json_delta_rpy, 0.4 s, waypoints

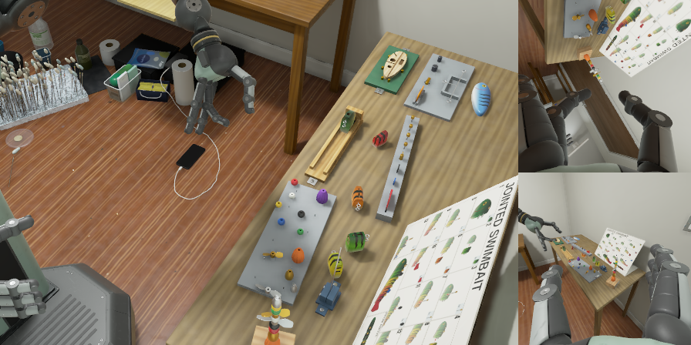R 478 -99 414, 55 83 -7, 83 -54 16, 126, tips 0 -75 145, 23 74 147, 0 74 147, -23 74 147. L 471 402 320, 77 -40 -50, 64 52 56, 41, tips 0 31 145, 23 -102 130, 0 -28 146, -23 -102 130. Base. Camera 971 -262 1075, -36 55 -75, 82 57 3

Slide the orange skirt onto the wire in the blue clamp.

{"right": {"position": {"x": 0.0, "y": 0.1, "z": 0.0}, "rotation": {"roll": 0.0, "pitch": -0.1, "yaw": 0.0}}, "left": {"position": {"x": 28.2, "y": 13.6, "z": -15.8}, "rotation": {"roll": 20.5, "pitch": -6.4, "yaw": -9.5}, "thumb": {"thumb_x": 0.0, "thumb_y": -0.6, "thumb_z": 0.0}, "index": {"index_x": 0.0, "index_y": -1.0, "index_z": -1.0}, "middle": {"middle_x": 0.0, "middle_y": -0.7, "middle_z": -0.3}, "ring": {"ring_x": 0.0, "ring_y": -1.0, "ring_z": -1.0}}, "base": {"forward": -0.1, "left": 0.1, "turn_left": 0.0}}
